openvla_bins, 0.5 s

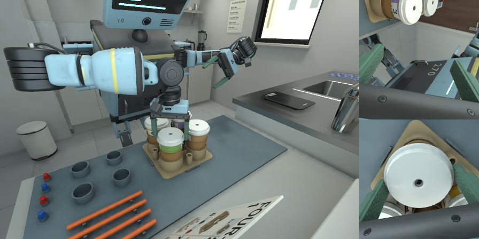R -30 52 538, 0 88 47, -99 -6 11, 93. L 139 -191 710, -77 63 -5, -53 -69 -49, 97. Base. Camera 446, 1 -88 -48

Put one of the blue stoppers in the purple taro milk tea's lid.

128 128 128 128 128 129 250 128 128 128 128 128 128 224 128 128 128
